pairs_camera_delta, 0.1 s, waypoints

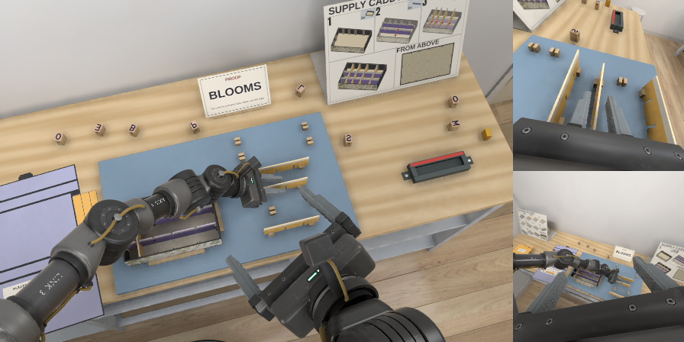R 20 73 577, -47 -43 77, 72 -69 6, 110. L 59 38 1283, 79 3 61, 24 90 -36, 26. Base. Camera 2072, -1 -37 -93

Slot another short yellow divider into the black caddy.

R: position x=-1 y=+0 z=+0 | L: position x=+0 y=-1 z=+0 rotation rx=+0.0 ry=-0.2 rz=-0.4 grip=-26 | base forward=+0 left=+0 turn_left=+0.0
